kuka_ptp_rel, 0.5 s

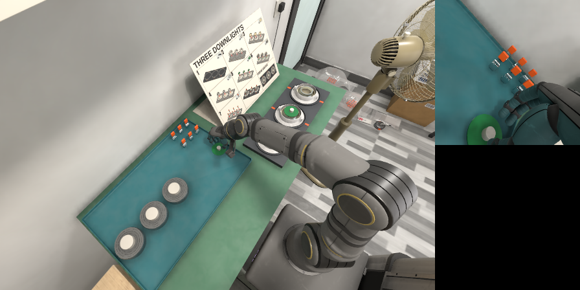R joints 52 6 33 115 20 27 -35, 487 -105 46, 0 0 -100, 100 0 0, 28, tips 13 19 104, 20 60 105, 5 59 105. Torso joints 479. Base. Camera 234 185 688, 34 -38 -86, -80 -60 -5

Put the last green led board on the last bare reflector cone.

PTP_REL {A1 -0.41, A2 2.18, A3 -0.07, A4 1.43, A5 -0.16, A6 -3.38, A7 -0.79}
